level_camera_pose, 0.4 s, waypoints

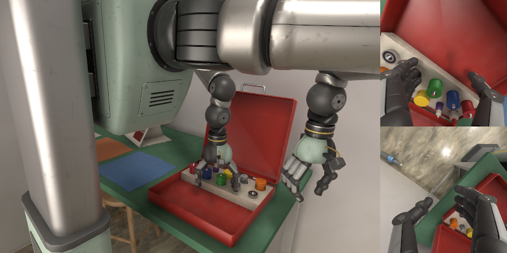R 302 330 513, 0 100 0, -99 0 -10, 44, tips 0 -31 145, 23 30 146, 0 30 147, -23 30 146. L 98 419 682, 5 100 1, -100 5 6, 101, tips 0 60 145, 23 -58 147, 0 -59 147, -23 -55 147. Base. Camera 481, 1 31 95, 100 -2 0
R575582378500600500401500490044t500500500i500500500m500500500r500500500 L525605421505600501400505506101t500500500i500500500m500500500r500500500 B500500500

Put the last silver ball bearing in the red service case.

R576583378500600500401500490044t500501500 L525606421499600500400499506091m500510502r500504502
